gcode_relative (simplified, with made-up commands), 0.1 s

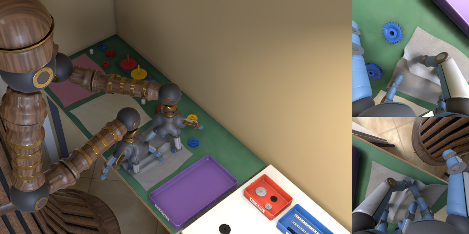R 361 -90 796, 0 0 -100, 4 100 0, 0, tips 0 -8 176, 116 0 177, 0 10 176, -116 0 177. L 537 -37 799, 0 0 -100, 9 -100 0, 66, tips 0 39 179, 146 0 157, 0 -47 179, -146 0 157. Base. Camera 47 -1104 2297, 29 59 -75, 91 -41 3

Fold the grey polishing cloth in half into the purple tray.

T2 G91 G1 X0.0 Y0.4 Z-1.1 A0.0 B0.0 C0.0 S60.1
T2 M100 (thumb) 0.0 1.2 -0.8
T2 M100 (index) -1.1 0.0 1.1
T2 M100 (middle) -0.2 3.9 -0.9
